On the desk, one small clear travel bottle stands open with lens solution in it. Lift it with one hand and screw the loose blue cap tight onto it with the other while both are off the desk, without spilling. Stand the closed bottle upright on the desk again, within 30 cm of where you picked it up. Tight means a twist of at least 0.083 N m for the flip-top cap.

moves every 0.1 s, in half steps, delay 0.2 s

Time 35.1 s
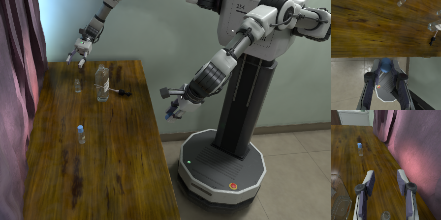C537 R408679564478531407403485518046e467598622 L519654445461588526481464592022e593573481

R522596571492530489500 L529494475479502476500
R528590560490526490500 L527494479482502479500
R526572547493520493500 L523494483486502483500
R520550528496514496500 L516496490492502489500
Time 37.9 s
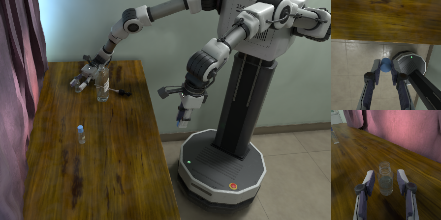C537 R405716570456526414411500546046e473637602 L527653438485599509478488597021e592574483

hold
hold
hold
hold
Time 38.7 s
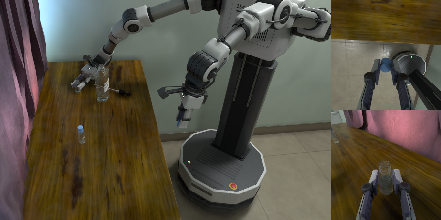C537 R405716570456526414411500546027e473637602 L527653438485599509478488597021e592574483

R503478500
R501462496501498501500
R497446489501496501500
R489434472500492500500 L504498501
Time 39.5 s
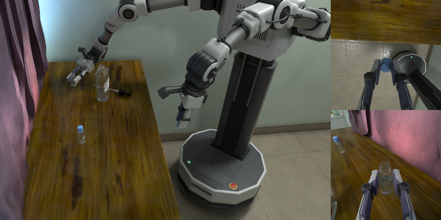C537 R402701563462526411408500540027e468623604 L527653438485599509478488597021e592574483

R495430409501478501500
R508436408501476501500
R519442408501476501500
R531448406501478501500
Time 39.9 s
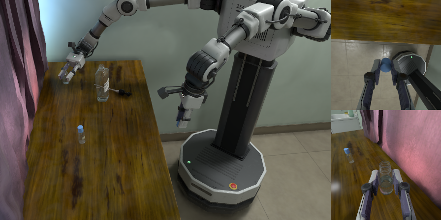C537 R399687545476528407403498524027e467615599 L527653438485599509478488597021e592574483

R541454407503478500500
R550462409503478500500
R559466411503476503500
R566474413503476503500
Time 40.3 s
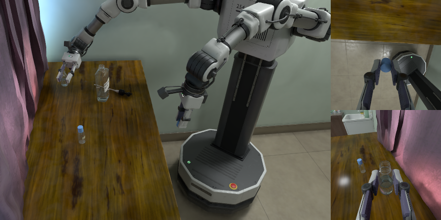C537 R405678526491530405400497508027e467608591 L527653438485599509478488597021e592574483

R572478416503478500500
R580484419503478500500
R583486422501476501500
R587492426501476501500
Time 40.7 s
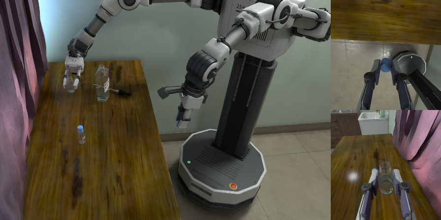C537 R419673508506532405400497493027e469602581 L527653438485599509478488597021e592574483

R588494427503476500500
R591496430503476500500
R591496433503476500500
R594498436503476500500
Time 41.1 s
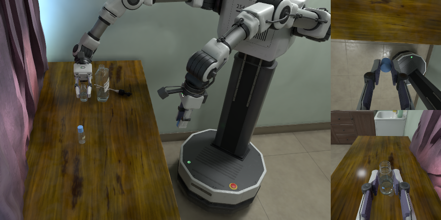C537 R436672492521534408403496476027e473598571 L527653438485599509478488597021e592574483

R594500436503478500500
R595502437501478501500
R597502439501476501500
R600502442503476503500
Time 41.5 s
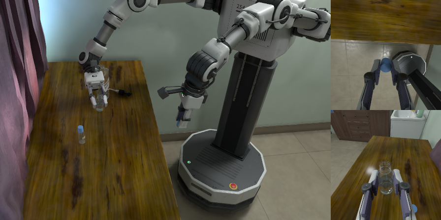C537 R454673479535536414408497461027e479595560 L527653438485599509478488597021e592574483

R597502444504478501500
R600500444503478500500
R598500446503478500500
R600502444501476501500
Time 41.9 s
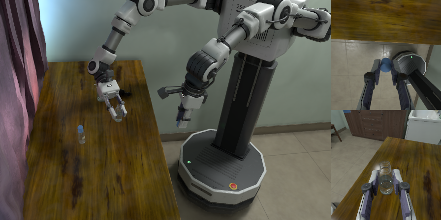C537 R474674467548538421416497446027e487595548 L527653438485599509478488597021e591574483

R600502447501476501500
R598500449503478500500
R600496447503478500500
R601494449503478500500
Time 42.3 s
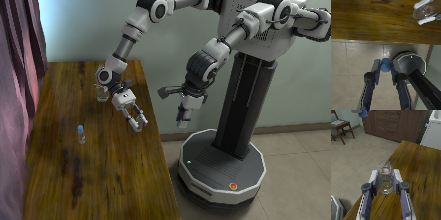C537 R494675455561540431426497433027e497597537 L527653438485599509478488597021e591573483

R600494450501478501500
R591492456501480501500
R578492463501482501500
R557492472500488500500
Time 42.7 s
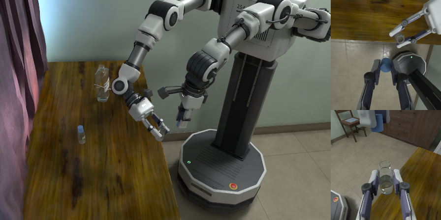C537 R514674445570542442437498422027e508600528 L527653438485599509478488597021e591573483

R536494485500494500500
R517494495
hold
hold
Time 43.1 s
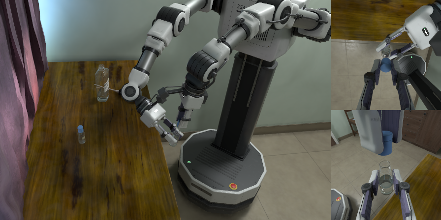C537 R524673439574543448444499417027e515603524 L527653437485599509478488597021e591573483

hold
hold
hold
R503500506
